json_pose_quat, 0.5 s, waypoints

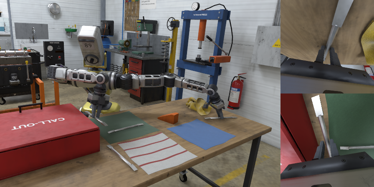R 401 113 87, 14 -13 -98, -69 69 -19, 19. L 55 872 17, -14 43 -89, -95 -31 0, 18. Base. Camera 1539 465 573, -95 -9 -28, -11 99 5
{"right": {"position": [0.401, 0.113, 0.087], "rotation": [0.037, -0.381, 0.920, -0.088], "gripper": 0.019}, "left": {"position": [0.055, 0.872, 0.017], "rotation": [0.138, -0.786, 0.572, 0.189], "gripper": 0.018}, "base": [0.000, 0.000, 0.000]}

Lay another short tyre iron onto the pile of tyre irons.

{"right": {"position": [0.396, 0.123, 0.085], "rotation": [0.034, -0.327, 0.941, -0.084], "gripper": 0.000}, "left": {"position": [0.057, 0.862, 0.050], "gripper": 0.000}}
